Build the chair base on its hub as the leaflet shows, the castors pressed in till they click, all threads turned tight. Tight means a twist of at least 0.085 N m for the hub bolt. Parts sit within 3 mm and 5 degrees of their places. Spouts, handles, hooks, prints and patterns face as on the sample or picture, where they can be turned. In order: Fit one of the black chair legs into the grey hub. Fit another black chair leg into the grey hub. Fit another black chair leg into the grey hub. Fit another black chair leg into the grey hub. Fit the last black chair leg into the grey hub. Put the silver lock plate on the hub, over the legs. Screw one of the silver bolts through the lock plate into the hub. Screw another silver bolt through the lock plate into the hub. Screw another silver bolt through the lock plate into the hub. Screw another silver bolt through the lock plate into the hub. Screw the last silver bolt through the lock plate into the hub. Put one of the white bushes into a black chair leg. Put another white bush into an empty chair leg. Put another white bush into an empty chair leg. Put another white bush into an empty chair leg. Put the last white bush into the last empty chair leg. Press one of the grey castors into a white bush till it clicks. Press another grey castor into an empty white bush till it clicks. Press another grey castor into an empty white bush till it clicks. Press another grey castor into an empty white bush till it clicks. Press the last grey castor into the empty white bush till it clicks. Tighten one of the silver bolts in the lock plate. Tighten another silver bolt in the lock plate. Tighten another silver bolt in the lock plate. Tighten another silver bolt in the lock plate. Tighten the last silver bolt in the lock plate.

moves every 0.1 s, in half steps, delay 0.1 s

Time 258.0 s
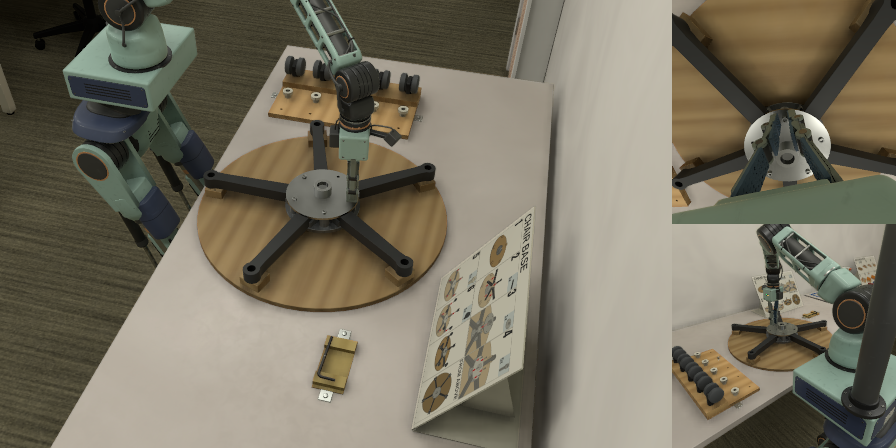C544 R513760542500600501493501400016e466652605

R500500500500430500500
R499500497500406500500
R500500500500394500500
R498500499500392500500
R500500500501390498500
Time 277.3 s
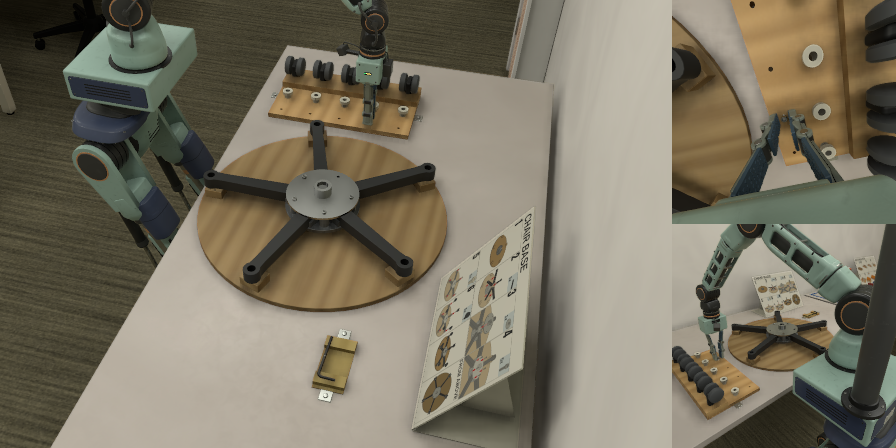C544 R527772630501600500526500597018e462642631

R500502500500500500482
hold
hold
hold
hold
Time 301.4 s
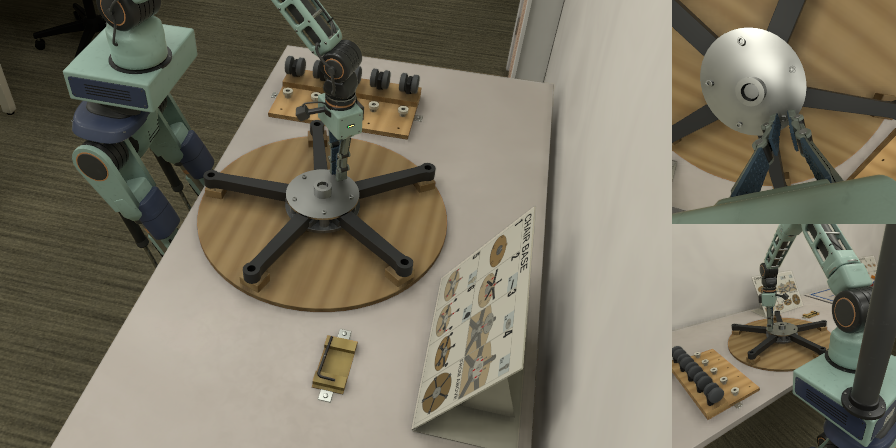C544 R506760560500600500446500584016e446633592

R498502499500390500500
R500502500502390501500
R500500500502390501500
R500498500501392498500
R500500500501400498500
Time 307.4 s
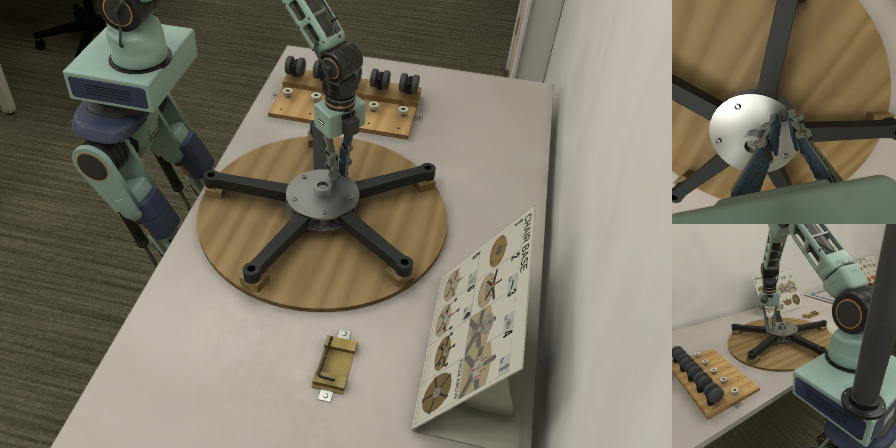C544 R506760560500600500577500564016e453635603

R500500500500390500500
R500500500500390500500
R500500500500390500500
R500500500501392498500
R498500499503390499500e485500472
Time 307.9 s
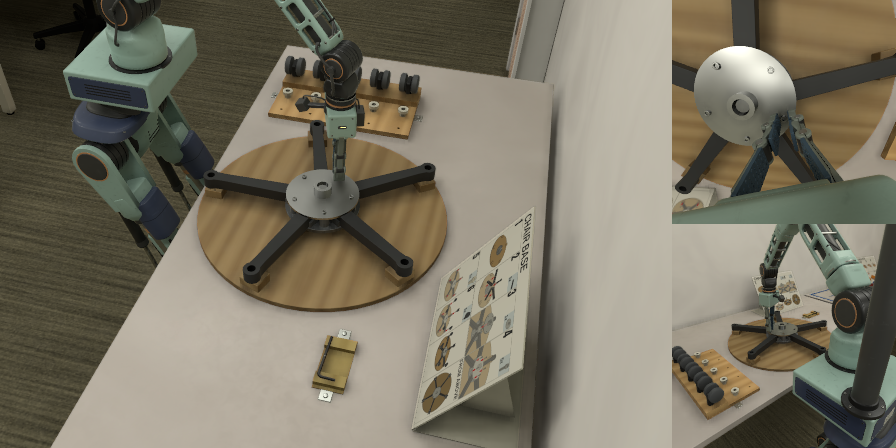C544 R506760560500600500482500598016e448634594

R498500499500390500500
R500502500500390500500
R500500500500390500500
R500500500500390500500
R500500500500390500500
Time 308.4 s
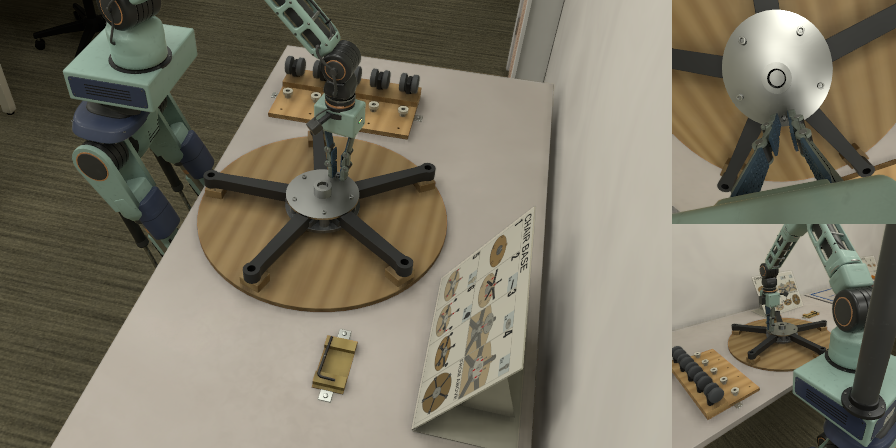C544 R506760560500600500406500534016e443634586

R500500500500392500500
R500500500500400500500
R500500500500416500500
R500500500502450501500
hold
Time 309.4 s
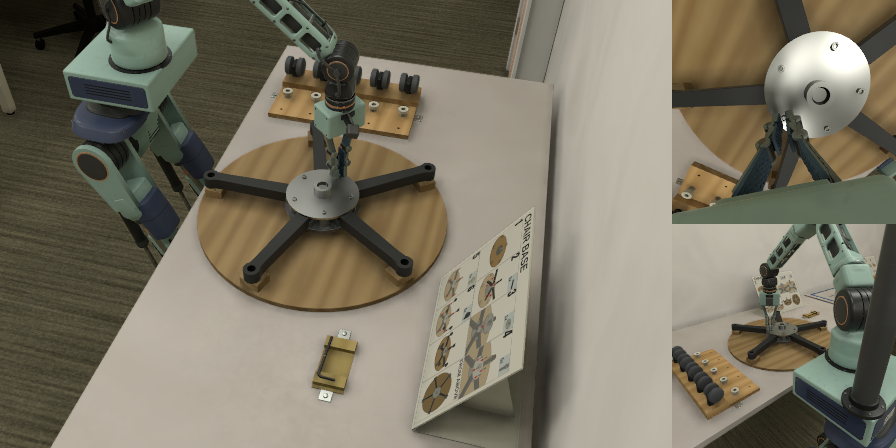C544 R506760560500600501416501446008e438636577

hold
hold
hold
hold
R500500500499536502500
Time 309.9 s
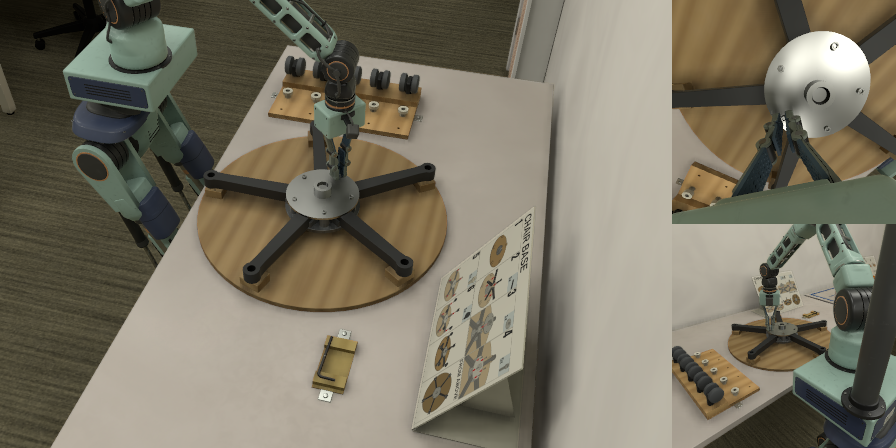C544 R506760560500600501416501446008e438636577

R500500500499572502500
R500500500499592502500
R500500500499604502500
R500500500499610502500
R500500500499610502500
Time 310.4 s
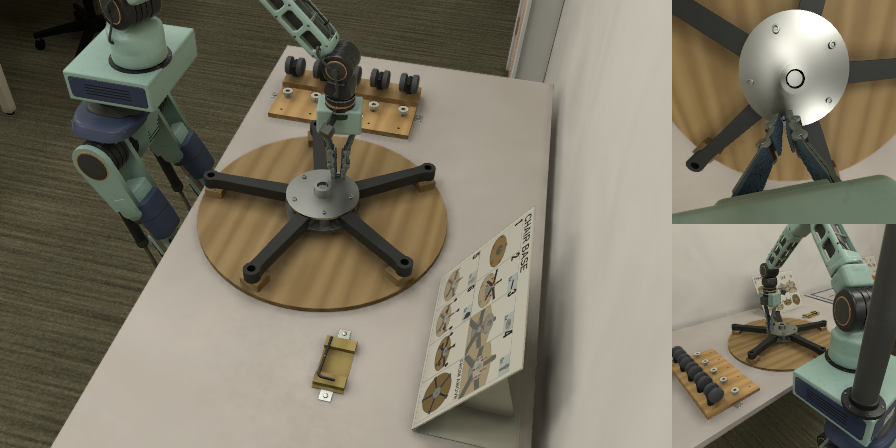C544 R506760560500600501402500519008e441635583

R500500500499610502500
R499500502499612502500
R499500502499610502500
R499500502499608502500
R499500502499608502500
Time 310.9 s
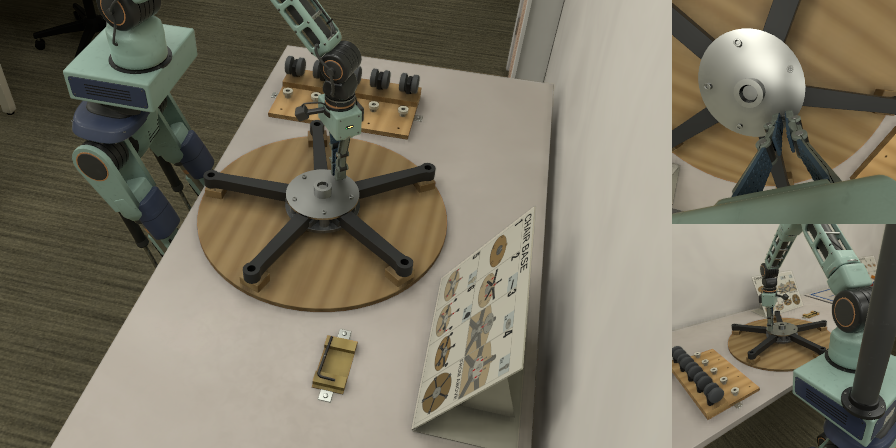C544 R506760560501600500467500595008e446633591

R499500502499612502500
R499500502501612503500
R499500502502610501500
R499500502500608500500
R501500503499610502500
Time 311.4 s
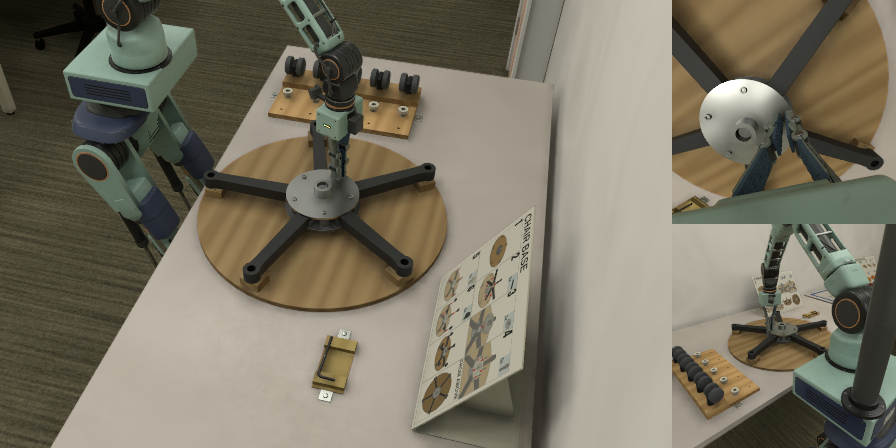C544 R506760560501600500565499576008e451634600

R501500503499612502500
R501500503500610500500e522512540
R501500503500610500500
R501500503499610502500
R501500503500610500500
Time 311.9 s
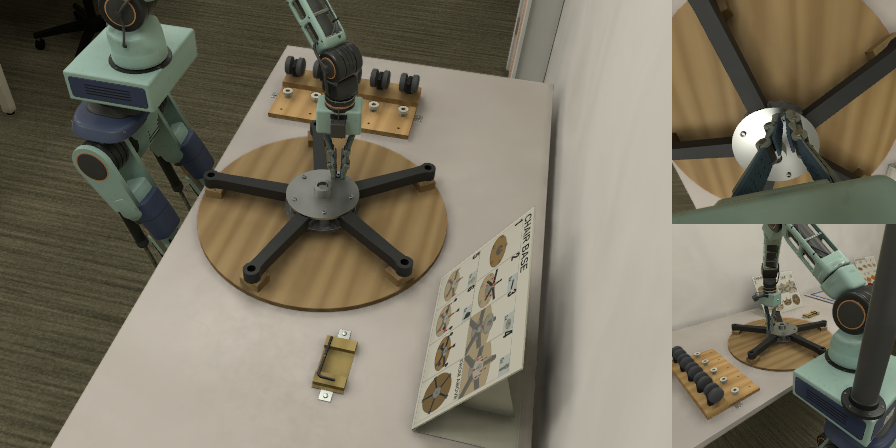C544 R506760560501600500598499481008e456637609

R501500503500610500500
R501500503502612501500
R500500500500482500500
hold
hold
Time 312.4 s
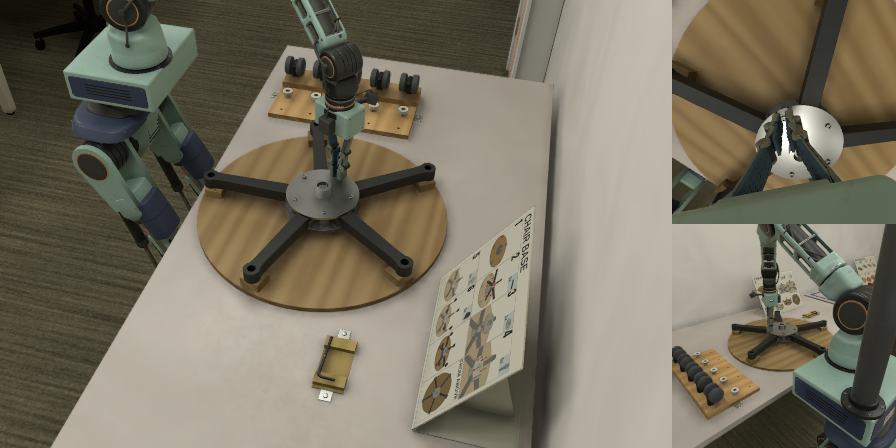C544 R506760560501600500580499439008e459639615

hold
hold
R500500500500504500500
R500500500500512500500
R500500500500516500500
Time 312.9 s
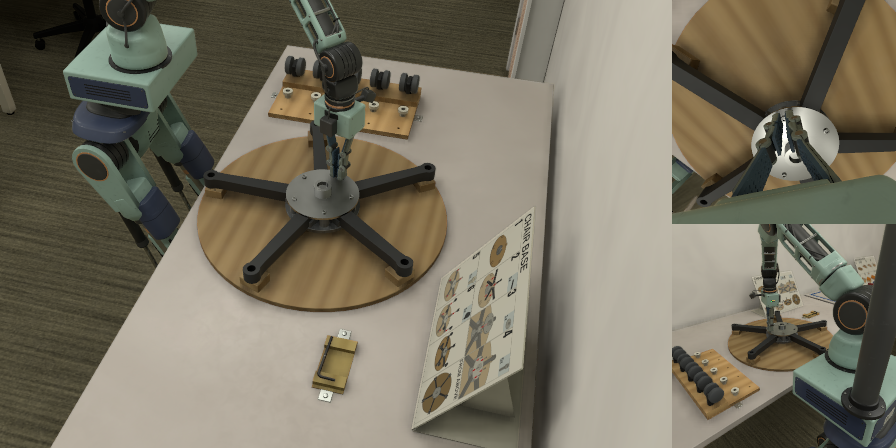C544 R506760560501600500580499440008e459639614

R500500500500516500500
R500500500500516500500
R500500500500516500500
R500500500500512500500
hold
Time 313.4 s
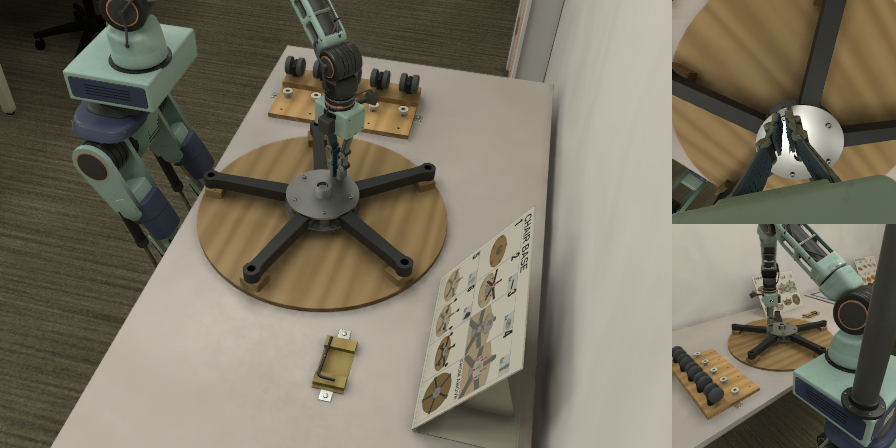C544 R506760560501600500571499430008e459639615

hold
R500500500500508500500
R500500500500512500500
R500500500500514500500
R500500500500516500500
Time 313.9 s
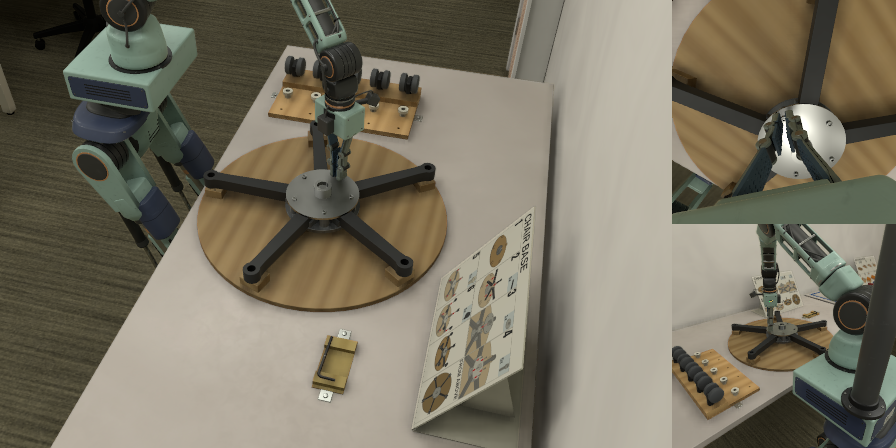C544 R506760560501600500567499426008e460640615

R500500500500516500500
R500500500500516500500
R500500500500516500500
R500500500500516500500
R500500500500516500500
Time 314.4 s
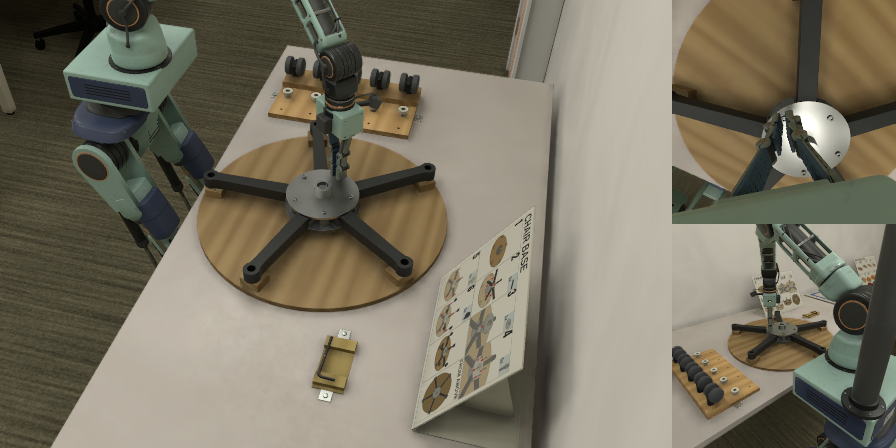C544 R506760560501600500557500418008e460640616

R498500499500516500500
hold
hold
hold
hold
R500500500500502500512
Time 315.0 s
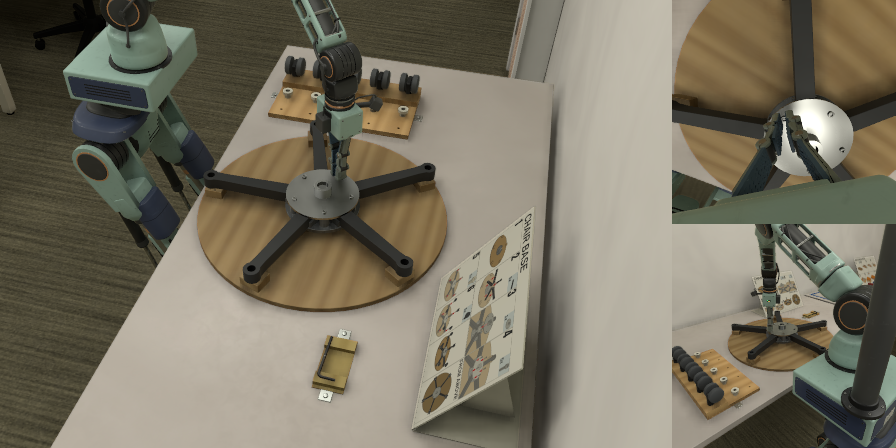C544 R506760560501600500550500413008e461640617

hold
hold
R500500500
hold
hold
R499492502500500500524
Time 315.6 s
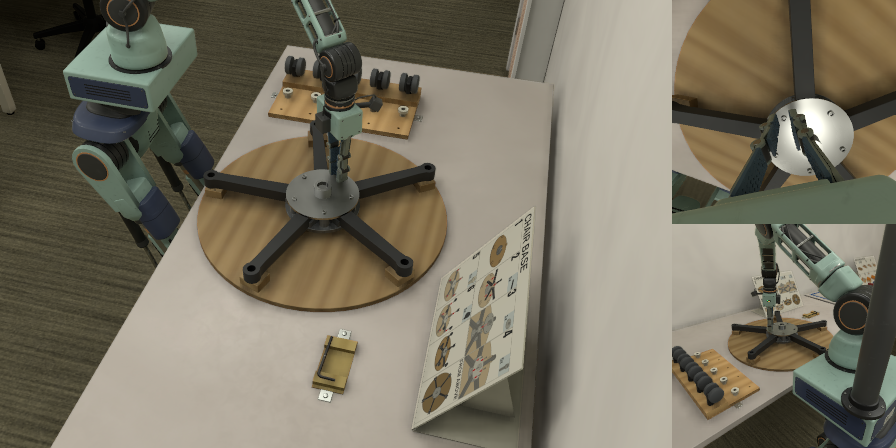C544 R506760560501600500549500413020e461641617

R499480502
R495472520500498500500
R486472548500494500500
R477476575500492500500
R468482596500490500500
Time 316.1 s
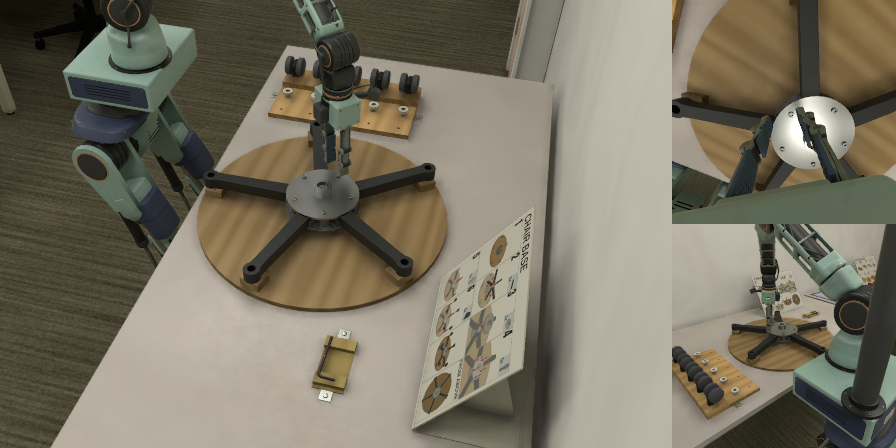C544 R504755565501600500551499414044e457636621

R464490607502488501500
R464496610501488503500
R464500607501488503500
R464500607500488500500
R464500607500488500500
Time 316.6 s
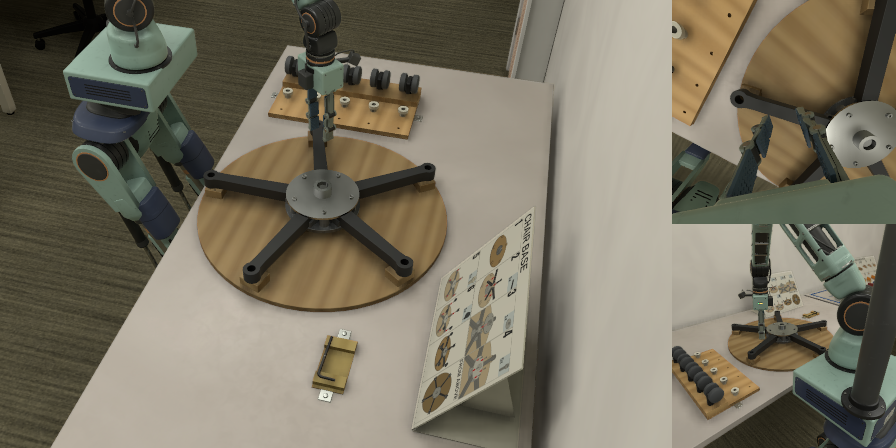C544 R495753593501600500560499420044e445624636

R464500610502488501500e457478551
R464500610501488503500e456482548
R466500608501488503500e455482542
R464500610502488501500
R464502610502488501500
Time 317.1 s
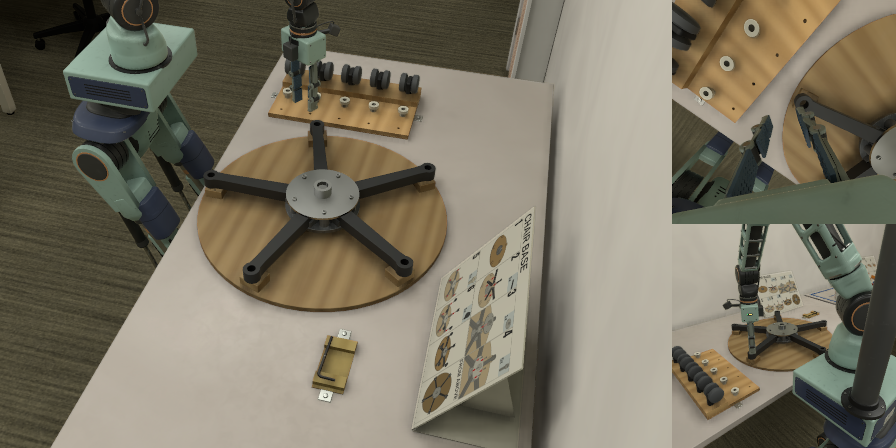C544 R485753623501600499569499427044e432617649

R464506607502488501500
R466514608502488501500
R469528599502490501500
R474544583500490500500
R481550557
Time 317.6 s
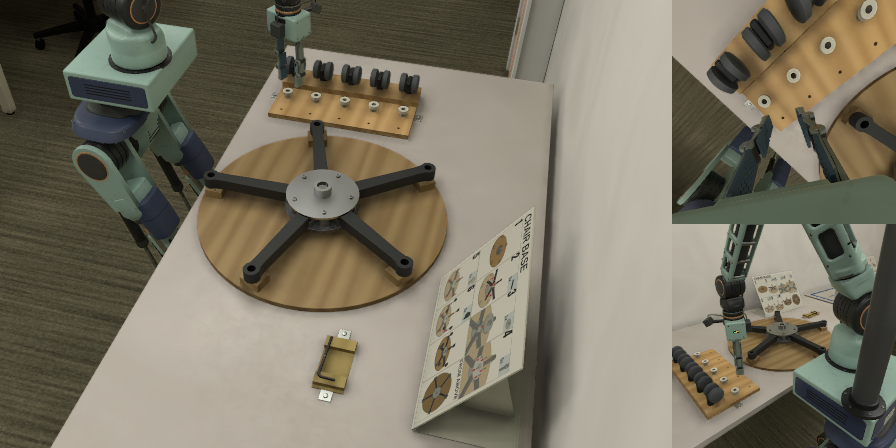C544 R475756652501600500576499435044e423616660

R489544529502496501500
R497528508
R502512501503500499500
R502502501
hold
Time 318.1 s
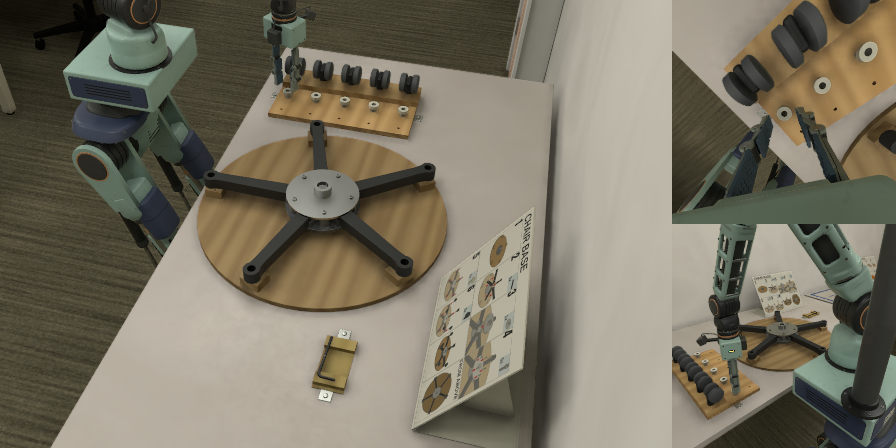C544 R473766660500600500578500438044e427621665

hold
hold
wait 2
R500512500500500500491
R500524500
R502524501
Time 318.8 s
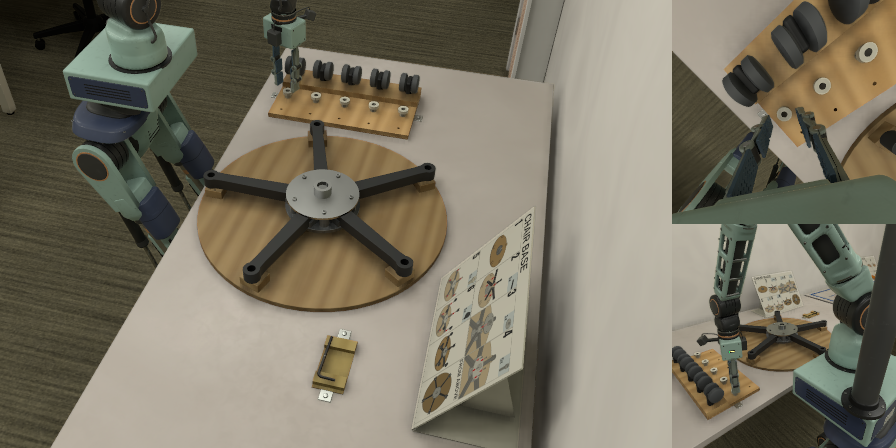C544 R472767660501600500578500438044e428621665

R502516501
hold
R501502498
hold
R500500500500502500477
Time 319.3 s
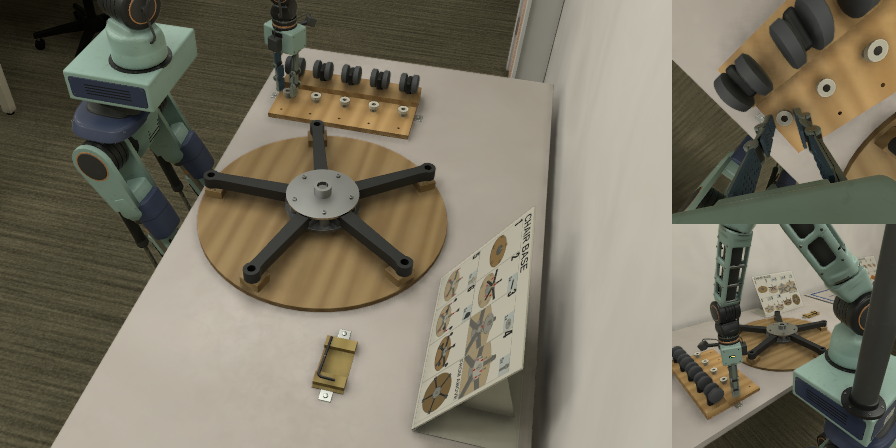C544 R473770660501600500578500438035e431623665

hold
hold
hold
hold
hold
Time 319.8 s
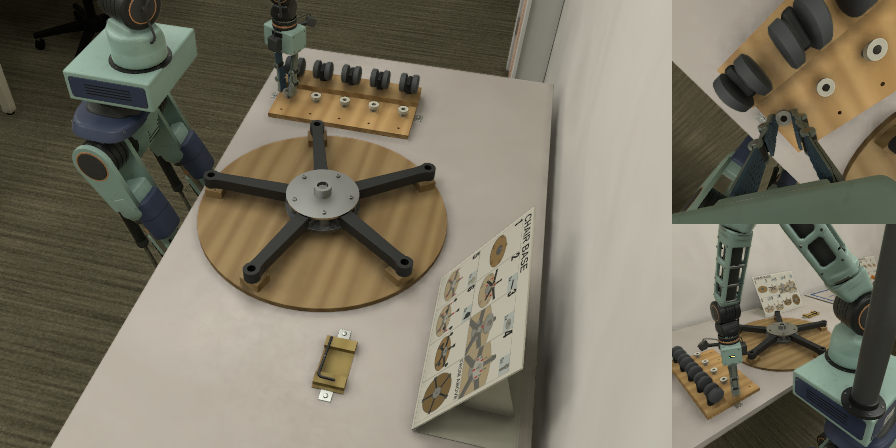C544 R473770660501600500578500437025e431623665

hold
hold
hold
hold
R500486500
R500470500
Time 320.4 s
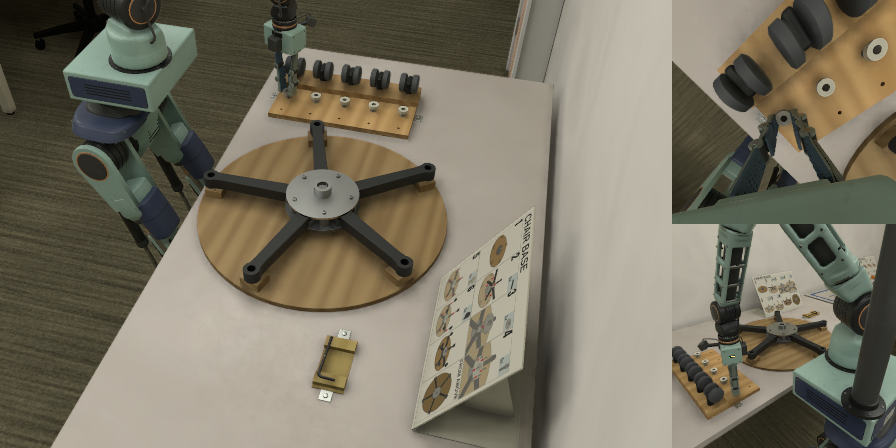C544 R473770660501600500578500437024e431623665

R499452497
R500434493
R496418476
R495412455
R494434423
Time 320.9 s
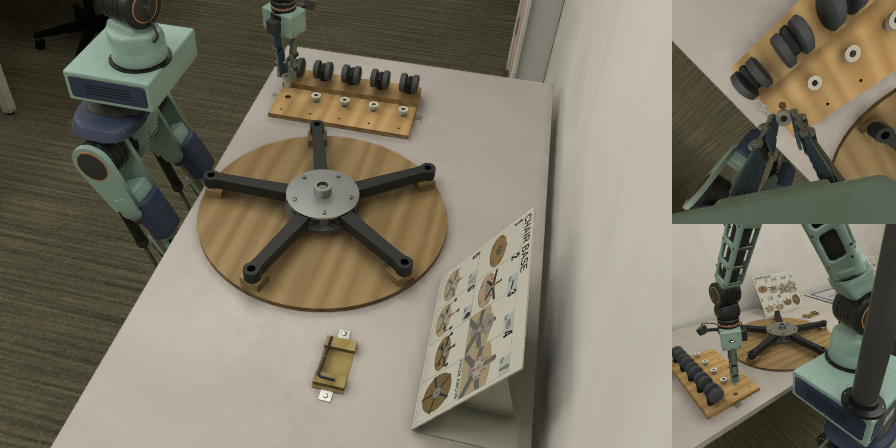C544 R473755658501600501578500437024e419615660

R490466399
R485488387
R480496384
R475500385
R471502388
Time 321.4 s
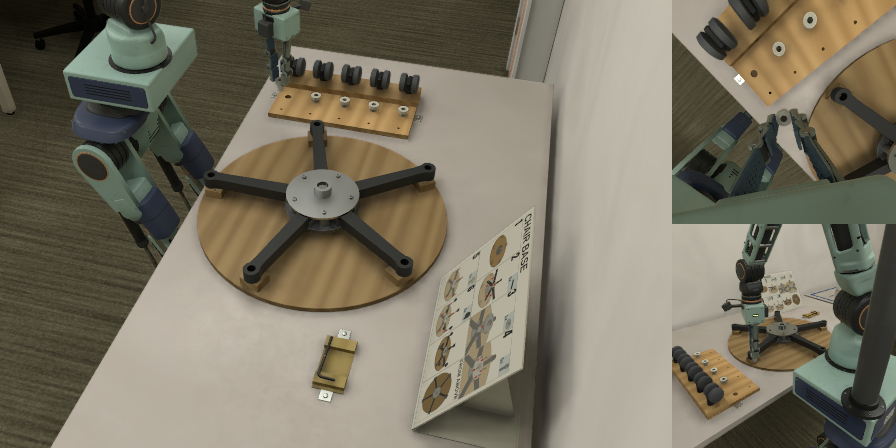C544 R469746632501600501578500437024e414608645

R464502391
R459500392
R455500394
R450502396
R446502398
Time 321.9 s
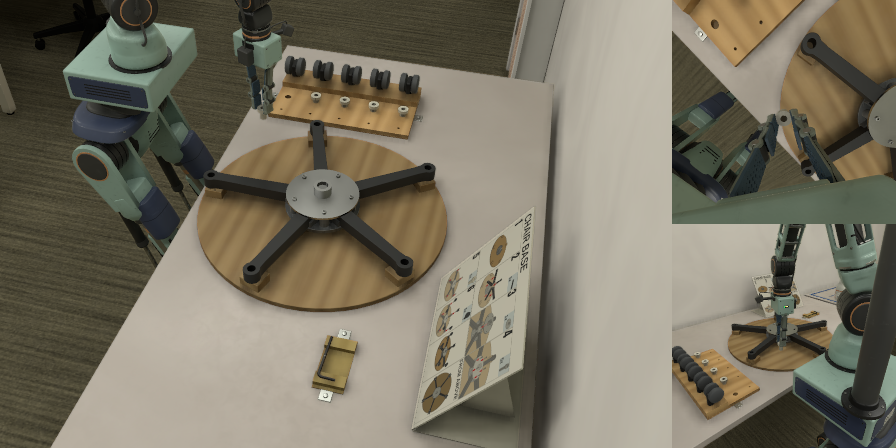C544 R459746602501600501578500437024e415606633

R441500402
R436500406
R432502408
R434506414
R440514427
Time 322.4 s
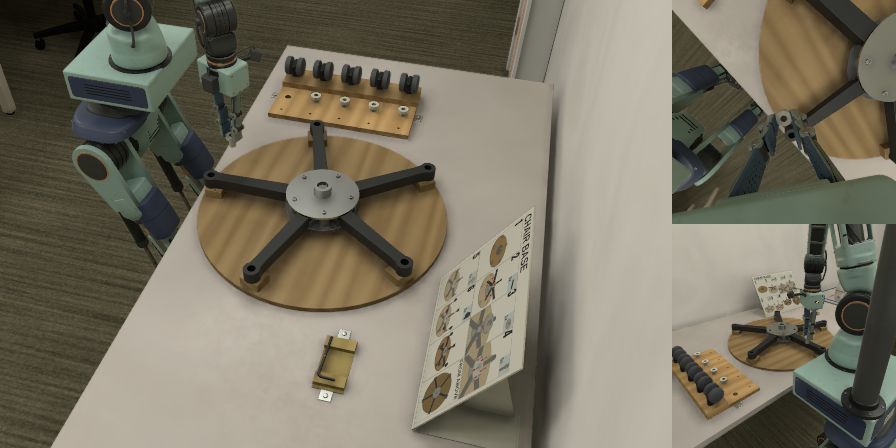C544 R442746575501600501578500437024e416607622

R458524450
R478528472
R493520489
hold
hold
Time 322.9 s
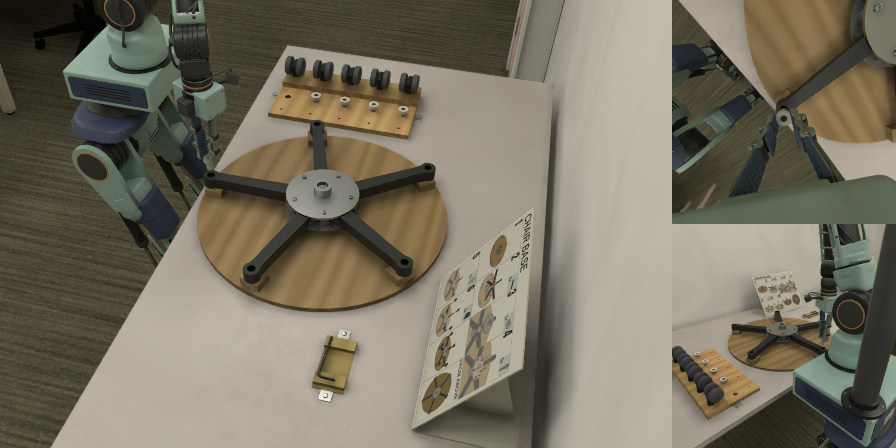C544 R432751563500600500578500437024e421610613

R500500500
hold
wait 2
R500510500
R498520499
R498520499
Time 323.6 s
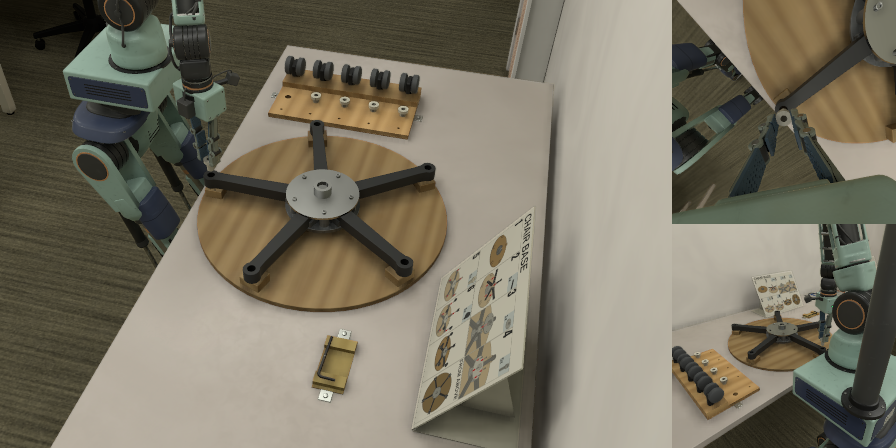C544 R432752563500600500578500437024e422610612

R500514500
R499510502
R499510502
R500506500
hold
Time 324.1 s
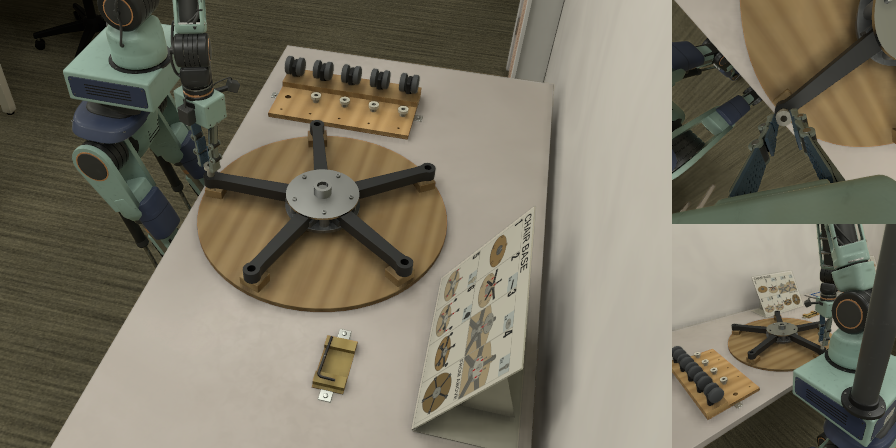C544 R432756563500600500578500437024e425612609

hold
R500512500
R500520500e519512488
R500526500
R500528500
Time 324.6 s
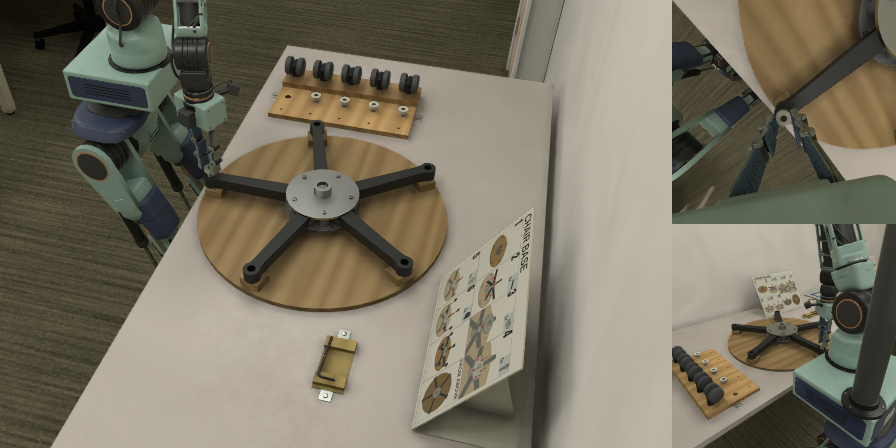C544 R432758563500600500578500437024e426613608

R500528500
R500524500
R500518500
hold
R500508500
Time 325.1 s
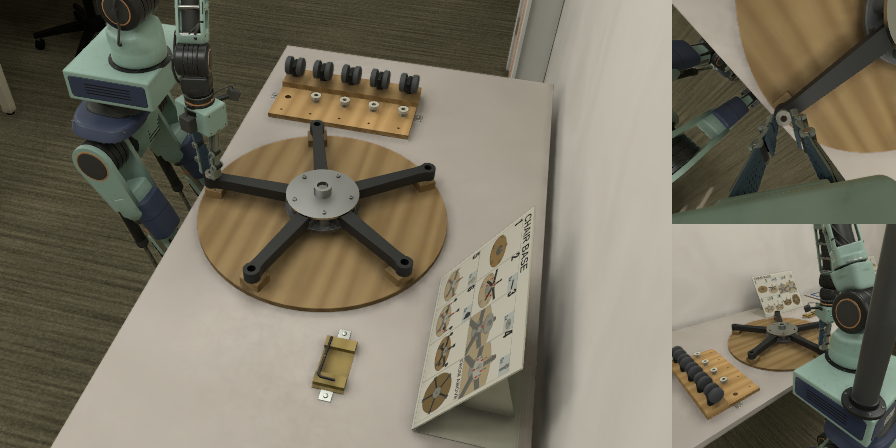C544 R432761563500600500578500437024e429615606

R500504500
hold
hold
R500500500
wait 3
R500500500500500500515
hold
hold
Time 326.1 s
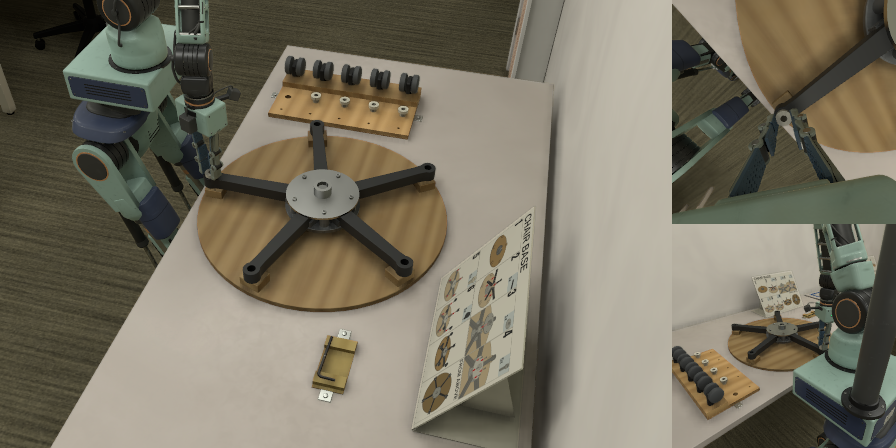C544 R432761563500600500578500437024e429615606

hold
R500500500500500500504
R500490500
R503476502
R520468522
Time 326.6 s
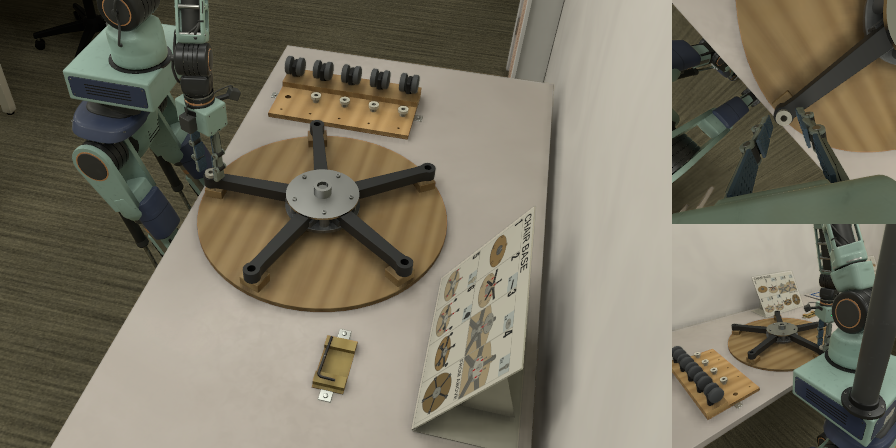C544 R432760563500600500578500437044e428614607

R542468543
R563478565
R578490579
R581498589
R580500590
